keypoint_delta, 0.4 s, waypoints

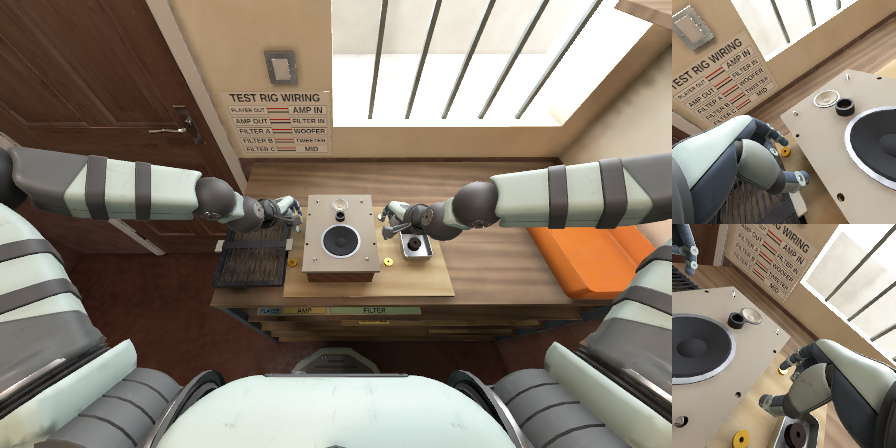R 130 491 330, -25 97 1, -6 -3 100, 27, tips 13 12 104, 12 67 105, 6 37 62, -8 34 55. L -101 497 355, 34 94 2, 1 1 -100, 27, tips 13 -12 104, 13 -66 105, 5 -36 62, -8 -34 55. Base. Head 0 55. Camera 636, 0 82 57, 100 0 0

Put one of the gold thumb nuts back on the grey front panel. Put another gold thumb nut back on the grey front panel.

R496516462574506496538507496t500500500i500500500m500500499r500501500 L518485580414514500439516487t500500500i500501500m500500500r500500500 B500500500
